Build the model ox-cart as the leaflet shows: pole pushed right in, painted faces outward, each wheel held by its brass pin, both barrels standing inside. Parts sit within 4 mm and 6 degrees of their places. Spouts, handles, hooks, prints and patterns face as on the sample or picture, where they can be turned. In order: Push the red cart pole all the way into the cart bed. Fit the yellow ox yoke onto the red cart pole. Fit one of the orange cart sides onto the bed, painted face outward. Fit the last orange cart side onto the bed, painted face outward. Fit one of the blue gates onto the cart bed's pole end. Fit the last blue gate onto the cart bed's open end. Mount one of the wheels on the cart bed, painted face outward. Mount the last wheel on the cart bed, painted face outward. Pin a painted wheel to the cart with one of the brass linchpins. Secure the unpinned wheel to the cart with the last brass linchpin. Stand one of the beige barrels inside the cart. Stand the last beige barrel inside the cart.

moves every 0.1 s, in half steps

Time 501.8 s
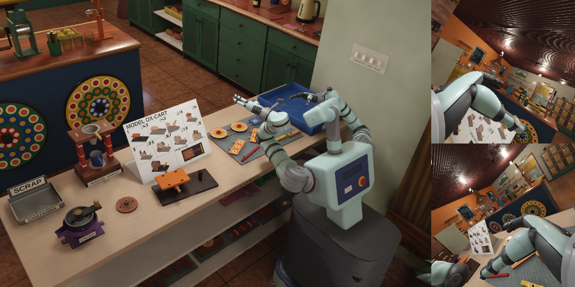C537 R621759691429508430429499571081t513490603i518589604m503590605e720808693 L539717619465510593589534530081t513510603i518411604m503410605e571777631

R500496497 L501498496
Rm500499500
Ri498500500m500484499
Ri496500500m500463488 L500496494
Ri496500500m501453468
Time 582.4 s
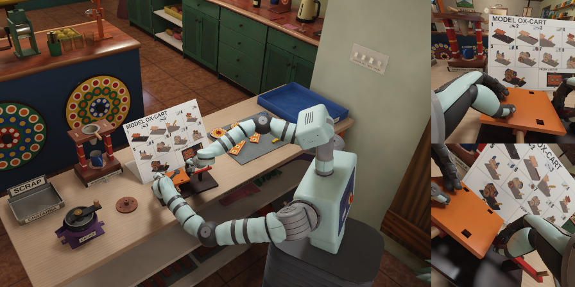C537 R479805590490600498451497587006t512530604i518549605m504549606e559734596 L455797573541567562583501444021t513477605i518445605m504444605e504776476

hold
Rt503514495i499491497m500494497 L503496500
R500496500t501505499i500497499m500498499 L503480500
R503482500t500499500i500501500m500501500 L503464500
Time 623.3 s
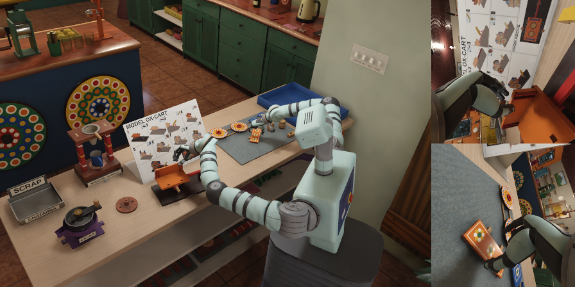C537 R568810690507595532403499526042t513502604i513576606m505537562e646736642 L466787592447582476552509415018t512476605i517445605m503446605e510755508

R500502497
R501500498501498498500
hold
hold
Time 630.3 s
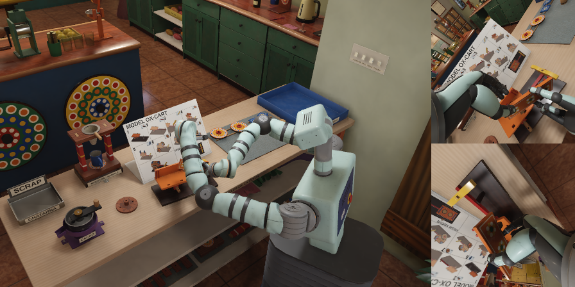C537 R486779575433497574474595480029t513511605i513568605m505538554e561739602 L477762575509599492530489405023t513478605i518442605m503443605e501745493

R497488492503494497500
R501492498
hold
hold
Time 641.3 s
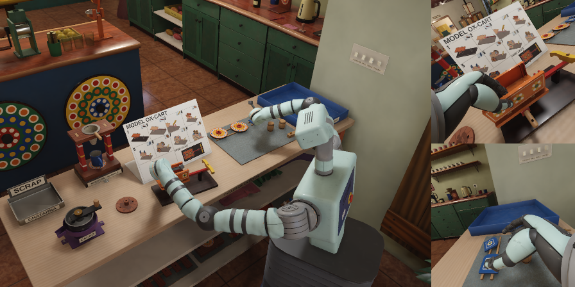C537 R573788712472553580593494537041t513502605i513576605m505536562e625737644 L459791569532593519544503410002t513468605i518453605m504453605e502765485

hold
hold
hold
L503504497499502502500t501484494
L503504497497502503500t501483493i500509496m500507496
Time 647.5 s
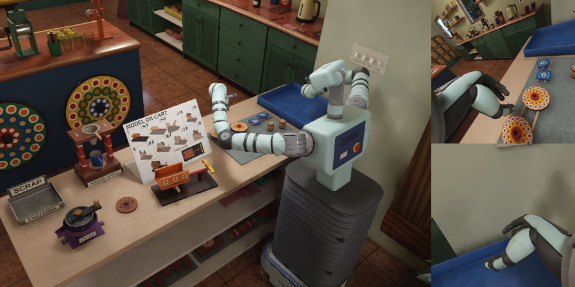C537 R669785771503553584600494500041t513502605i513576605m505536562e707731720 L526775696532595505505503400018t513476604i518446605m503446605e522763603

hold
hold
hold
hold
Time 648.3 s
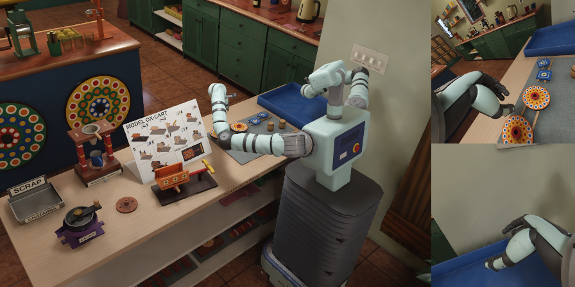C537 R669785771503553585600494500041t513502605i513576605m505536562e706731719 L526775696532595505505504400018t513476604i518446605m503446605e523763603

Rt500499500i500502500m500500505
Rt500495500i502507500m499503519
Rt500490499i504510499m498522536
Rt500489498i504510499m498542536
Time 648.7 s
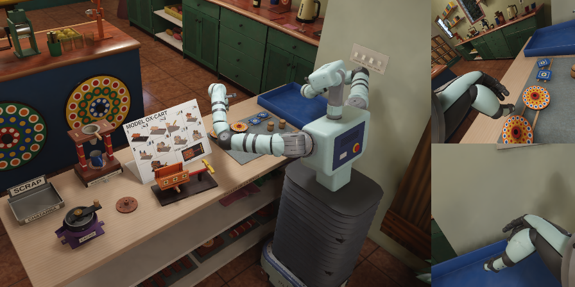C537 R669785771503553585600494500051t513498605i515582605m504540582e706731719 L526775696532595505505504400018t513476604i518446605m503446605e523763603

Ri503507499m499549523
Rt500495499m500528508
Rm500517501
Rt500499500
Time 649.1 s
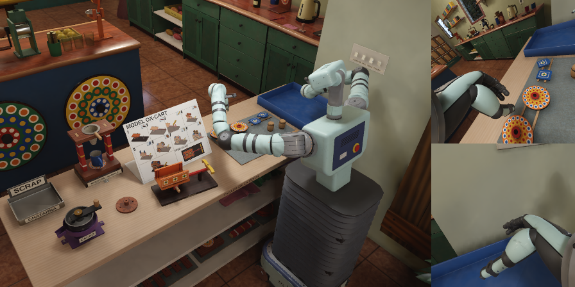C537 R669785771503553585600494500081t513489603i518589604m503584606e706731719 L526775696532595505505504400018t513476604i518446605m503446605e523763603

hold
R500496497502500501500t500508501i500497501m500497499 Lt500502500i500498500m500498500
R500492494503502505500t500509501i500495501 L500496497502496494500
R498488490508504512500 L500496497503492487500
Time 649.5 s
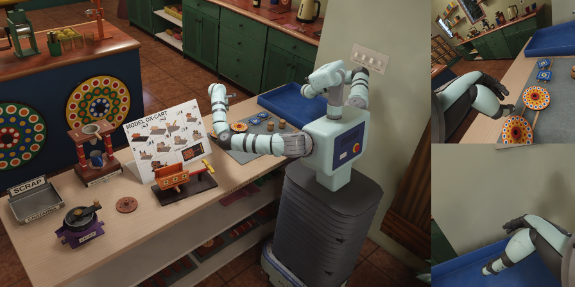C537 R669784771503552585600496499078t513495604i518586605m503586605e707731719 L526775696534594506506504400020t513477604i518445605m503445605e523764603

R495482485512508520500i500495500m500495500 L498496493503486479500
R490480481516510527500t500504501i500498501m500498501 L498498490503480471500
R483484480518512528500t499500500i500497500m500497500 L499500489505478470500
R478488479517512530500t500499500 L498502487505480470500
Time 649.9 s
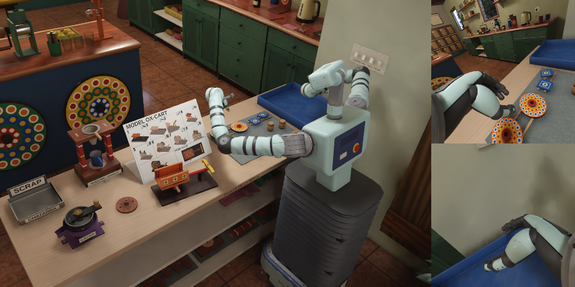C537 R666781767500543590599515493070t513499605i518582606m503582606e706730719 L526775695550585514521504402021t513478604i518444605m503444605e522767599

R474492481517512530500i500500499 L496504489506480468500
R473494482517512530500t500499500i500500499 L499502489508478470500
R475496484517512530500 L500504487505478470500
R473498482515512531500 L500504487505480470500
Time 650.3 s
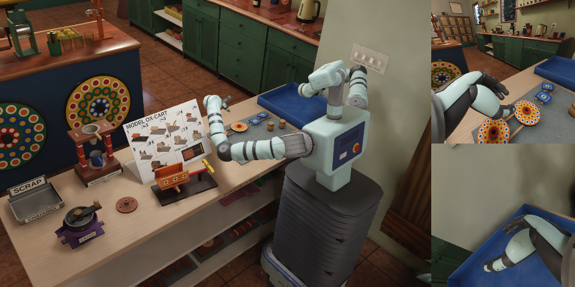C537 R660780764500531595591538487070t513498604i518580605m503581605e702729720 L526776693565571527537501407021t513478604i518444605m503444605e522773592

R473498482515514531500 L500504487506480468500
R472500484515514531500 L500504487506480468500
R472500487514514530500 L500504487505480473500
R470500485514514530500 L499504489505482475500
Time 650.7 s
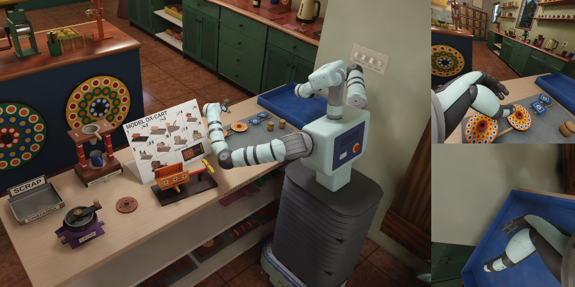C537 R655780761504521598580558484070t513498604i518580605m503581605e697729722 L526777691574555539549495413021t513478604i518444605m503444605e523779586

R472502484514514530500 L501502493504488480500
R473502485512514532500 L502500494503492487500
R472502487512514532500 L501500496502494491500
R472502487512514532500 L501498496500496494500
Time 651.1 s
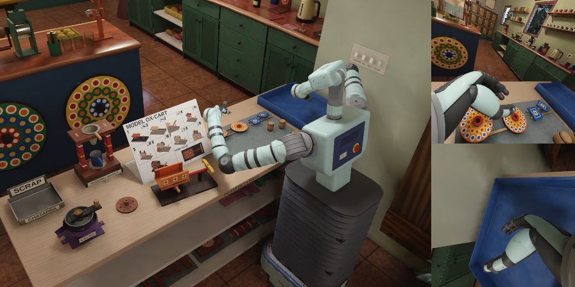C537 R648781758512511599559579484070t513498604i518580605m503581605e692729723 L526777690577543547556490418021t513478604i518444605m503444605e524782583

R469502487512516532500 L503498497500498497500
R469502487511516530500
R470502485510516532500
R472502487510516532500 L501496498
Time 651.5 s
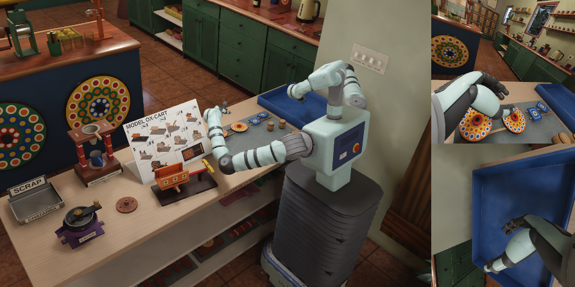C537 R641782755522507597536592485070t513498604i518580605m503581605e686729723 L526777690577542548557489418021t513478604i518444605m503444605e524782582

R471502488510516532500
R471502488508516531500
R471502488508516531500
R471504488508516531500
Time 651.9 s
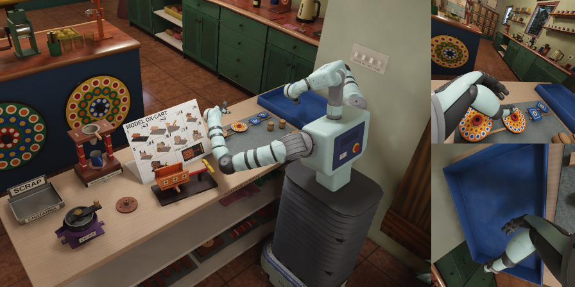C537 R634783753533507594511599489070t513498604i518580605m503581605e681729723 L526777690577542548557489418021t513478604i518444605m503444605e524782582

R472504487508516531500
R472502487507518532500
R471502488507518532500
R471502488505518531500
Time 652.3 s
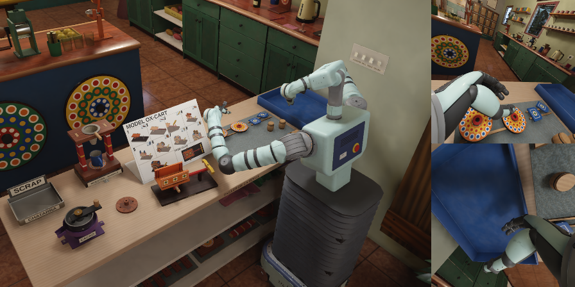C537 R628785750544511589486599495070t513498604i518580605m503581605e676730723 L526777690577542548557489418021t513478604i518444605m503444605e524782582

R471502488504518532500
R471502488504518532500
R471504488504518532500
R469502490502518531500
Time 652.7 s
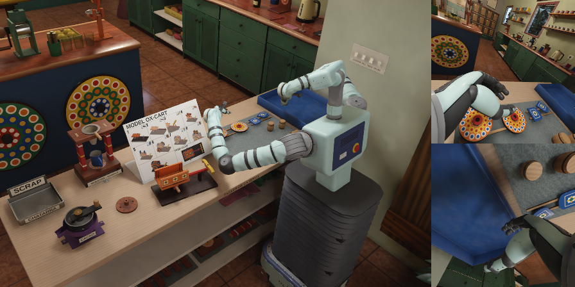C537 R621786748553520583462592502070t513498604i518580605m503581605e672731723 L526777690577542548557489418021t513478604i518444605m503444605e524782582

R471502488502518531500
R472504489502518531500
R472504489502518531500
R471502488500520531500
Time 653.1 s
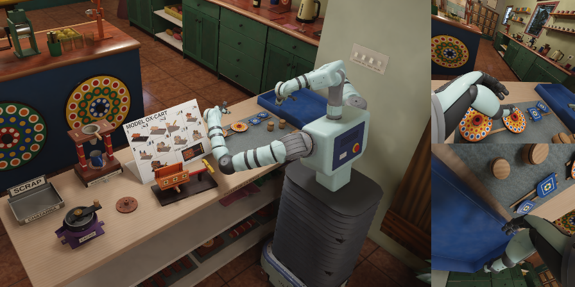C537 R614788745558532575442581511070t513498604i518580605m503581605e669732723 L526777690577542548557489418021t513478604i518444605m503444605e524782582

R471502488500520531500
R471502488500520531500
R471504488498520530500
R471504491498520530500
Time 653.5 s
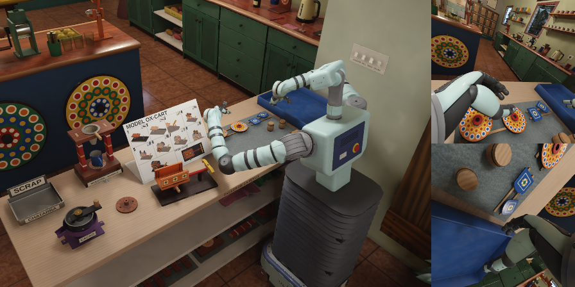C537 R608790743560545566429567520070t513498604i518580605m503581605e666733722 L526777690577542548557489418021t513478604i518444605m503444605e524782582

R469504490497520531500
R471504488497518531500
R472504489497520529500
R472504489495520530500
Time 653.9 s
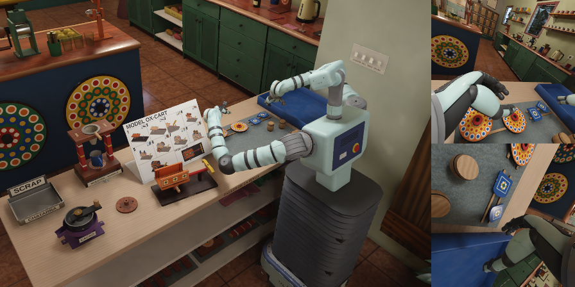C537 R600792740557562554418548532070t513498604i518580605m503581605e664734722 L526777690577542548557489418021t513478604i518444605m503444605e524782582

R471504488494520532500
R471506488492520530500
R469506490494520529500
R469508490494520529500
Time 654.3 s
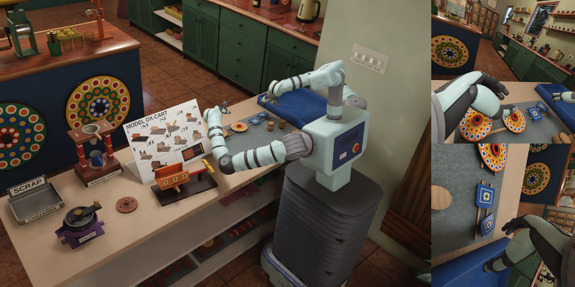C537 R592794738549576542415530544070t513498604i518580605m503581605e662737722 L526777690577542548557489418021t513478604i518444605m503444605e524782582

R471508488491520529500
R471508488488520529500
R469510487489522528500
R471512488489522528500
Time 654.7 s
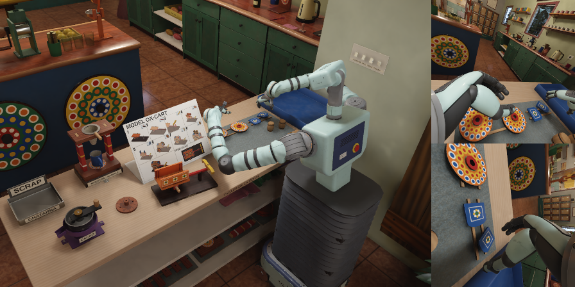C537 R584797735537589528419516556070t513498604i518580605m503581605e660740722 L526777690577542548557489418021t513478604i518444605m503444605e524782582

R469512490488520529500
R471514488488520529500
R471518488488520526500
R471520488487520528500
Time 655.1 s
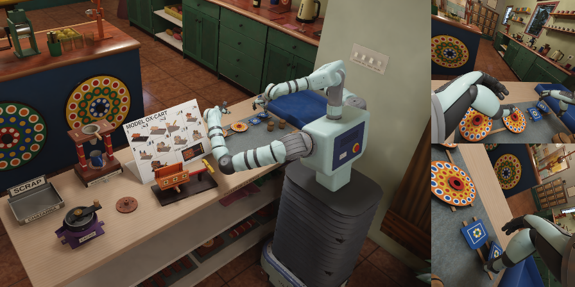C537 R577801732522596517425506566070t513498604i518580605m503581605e658745721 L525777690577542548557489418021t513478604i518444605m503444605e524782582

R475526489485520527500
R481528492486520525500
R488522495489516519500
R497516497491510513500
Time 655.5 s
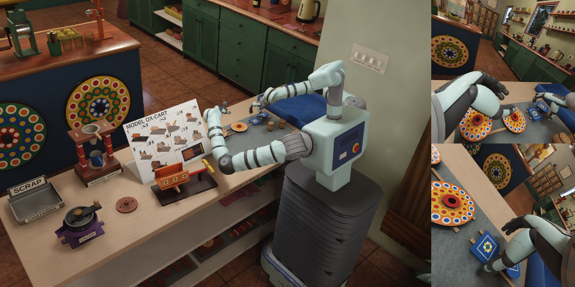C537 R571808730504600503437500577070t513498604i518580605m503581605e658751721 L525777690577542548557489418021t513478604i518444605m503444605e524782582

R501512498495506509500
R501506498498504506500
R501500498
hold
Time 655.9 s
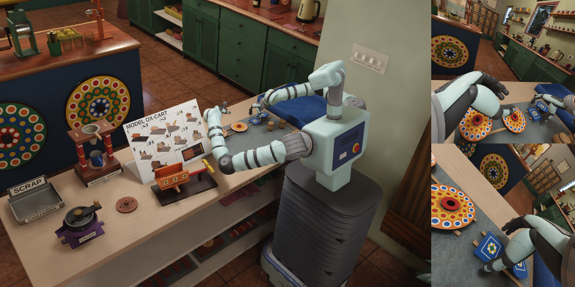C537 R570810730499600500439500579070t513498604i518580605m503581605e659753721 L526777690577542548557489418021t513478604i518444605m503444605e524782582

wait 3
R503496500
R504496501 L504496501
R504498501
hold
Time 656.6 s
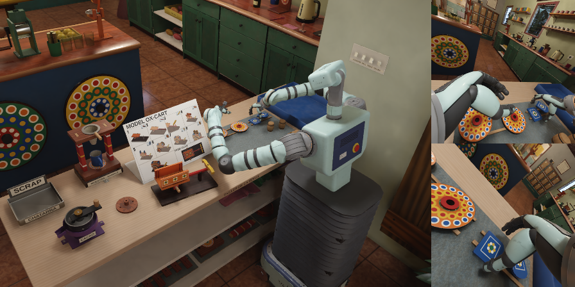C537 R571810730500600500439499579070t513498604i518580605m503581605e659753721 L526777690577542548557489418021t513478604i518444605m503444605e524782582

R503496500
hold
R503498500
R503510500 L503498500
R503520500
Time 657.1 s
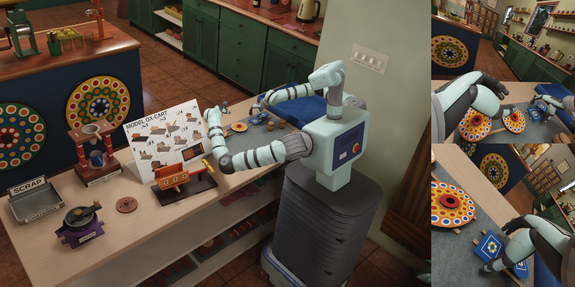C537 R571811731500600500439500579070t513498604i518580605m503581605e659754721 L526777690577542548557489418021t513478604i518444605m503444605e524782583

R503524500
R503524500
R501518498
R503510497
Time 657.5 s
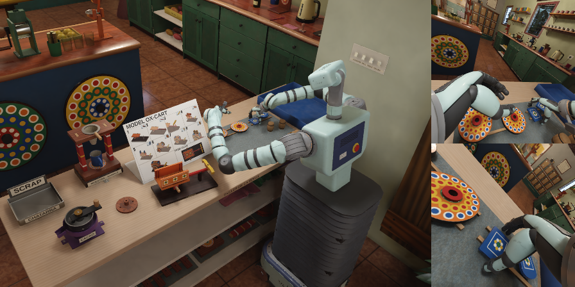C537 R571817731500600500439500579070t513498604i518580605m503581605e659757720 L526777690577542548557489418021t513478604i518444605m503444605e524782583

hold
hold
Rt500504500i500495500m500496500
Rt500505500i500493500m500495500
Rt500505500i500493500m500495500
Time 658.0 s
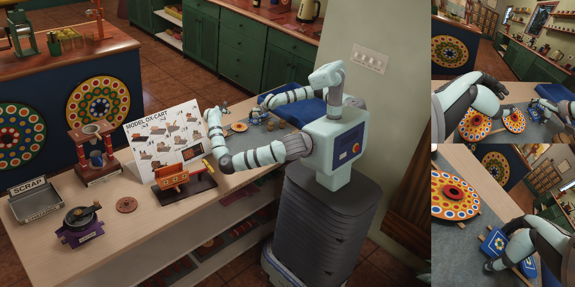C537 R571817731500600500439499579064t513501605i518576605m503578605e659758720 L526777690577542548557489418021t513478604i518444605m503444605e524782583

Rt500505500i500493500m500495500
Rt500505500i500493500m500495500
Rt500499500i500499500m500495500
Rm500495500
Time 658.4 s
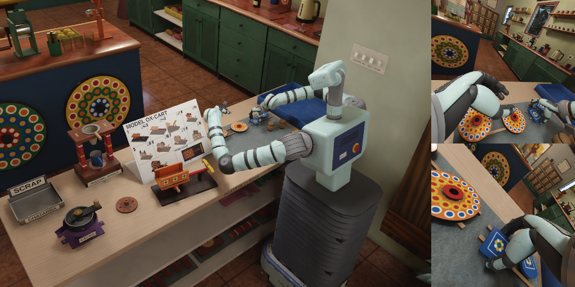C537 R571817731500600500439499579057t513503604i518572605m503573605e659758720 L526777690577542548557489418021t513478604i518444605m503444605e524782583

Rt500504500i500498500m501500500
Rt500508500i500496500m500501500
R501496498t500507500
R501494498m500499500
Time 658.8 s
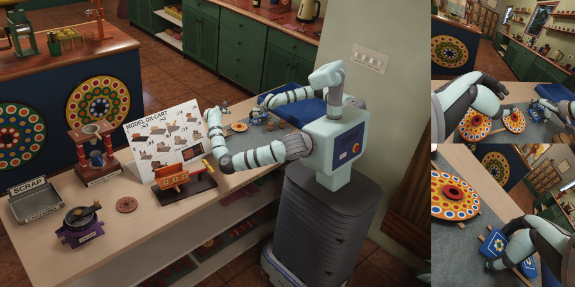C537 R571817731500600500439499579057t513503604i518572605m504573605e659758720 L526777690577542548557489418021t513478604i518444605m503444605e524782583

hold
hold
hold
R503494500
R503492500
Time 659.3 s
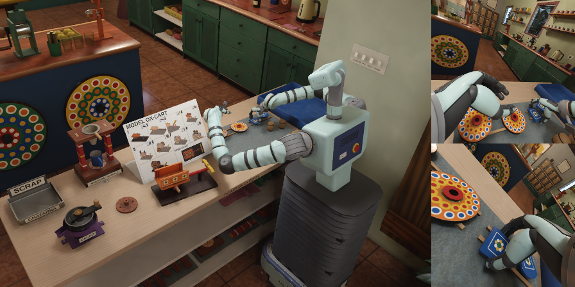C537 R571817731500600500439499579056t513503604i518572605m504573605e659757720 L526777690577542548557489418021t513478604i518444605m503444605e524782583

R501490498
R501490498
R503484500
R503478500
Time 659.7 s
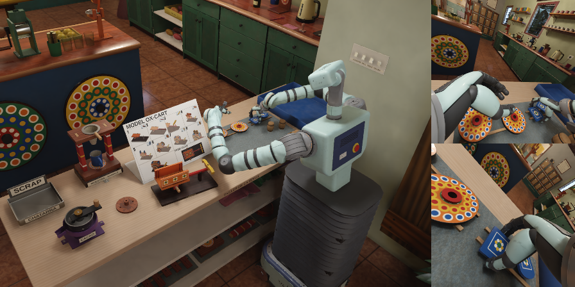C537 R571815731499600500439500579056t513503604i518572605m504573605e659756720 L526777690577542548557489418021t513478604i518444605m503444605e524782583

R501476498e496484502
R501476498
R504482498
R503488500
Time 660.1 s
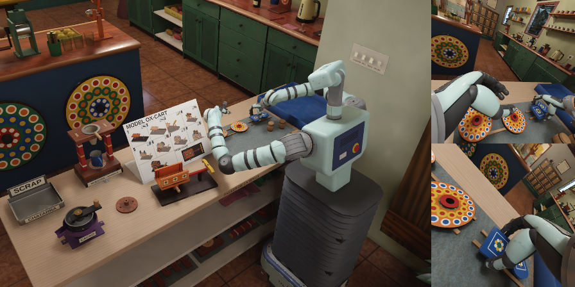C537 R571811731500600500439499579056t513503604i518572605m504573605e659753721 L526777690577542548557489418021t513478604i518444605m503444605e524782583

hold
R501496498
hold
hold
R503488497504496501500 L501486496496496505500
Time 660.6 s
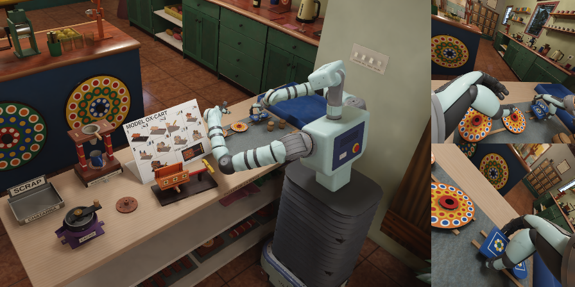C537 R571810731499600501439499579056t513503604i518572605m504573605e659753721 L526777690577543548557489419021t513478604i518444605m503444605e524782583

R500478494512492502500 L496474489494492510500
R493468486519486503500 L484464476490490518500
R487462478524482502500 L472460465485486524500
R481462473529480503500 L467460459482484527500
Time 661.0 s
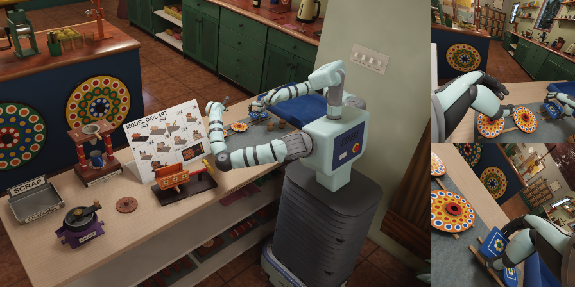C537 R569804729497599514432488572056t513503604i518572605m504573605e659751721 L522772686567555550565491424021t513478604i518444605m503444605e520774578

R473468469529480503500 L462460455482484527500
R470474467529480503500 L461462453482484527500e487448476
R470476464530478505500t501505501m499498500 L460464455482484527500e490452478
R472478465530478505500 L466472460485486521500e491460482
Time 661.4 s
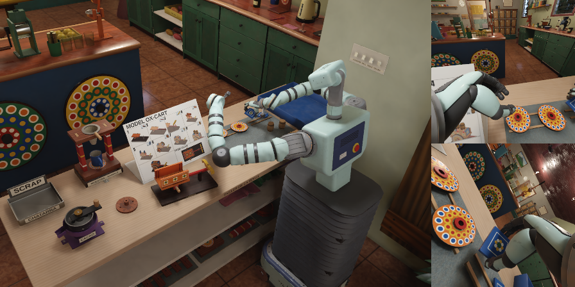C537 R561798721490592537421470553057t513503605i518572605m503573605e654750719 L510764675545575548576496435021t513478604i518444605m503444605e516761571

R470482464529480503500 L475482471489490517500
R470484464529480503500 L489492485492494512500
R470484464530478505500e470498485 L500500497
R470486464530478505500 L504500501499498502500
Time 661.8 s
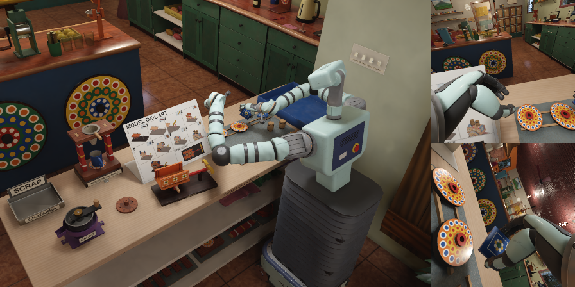C537 R553794714480581555415458531056t513503605i518572605m503573605e648750717 L507763672537580546579498439021t513478604i518444605m503444605e516758568

R470486464529480503500
R469486463529480503500
R469486463529478503500
R470488464529478503500e470494482
